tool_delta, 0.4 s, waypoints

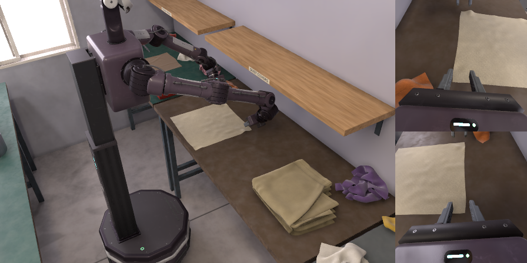R 194 1134 1582, -35 72 60, 88 3 48, 40. L 57 1136 1856, 28 72 -64, -90 -3 -42, 40. Base. Camera 1176, -4 59 80, 100 7 0

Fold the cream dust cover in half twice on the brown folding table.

R485504523500500500500 L488491522 B500500500
